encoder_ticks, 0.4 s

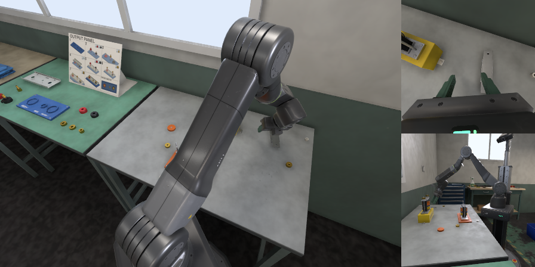R joints 69 52 73 35 39 111, 311 -585 882, 46 -20 -86, -41 -91 -1, 61. Torso joints 466. Base. Head -27 47. Camera -98 -39 1508, 61 -31 -73, -45 -89 0
2834,2638,2873,2446,2487,3311,61,466,0,0,2048,1742,2579

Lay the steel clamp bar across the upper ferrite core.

2841,2699,2790,2395,2445,3454,61,467,0,0,2048,1744,2579
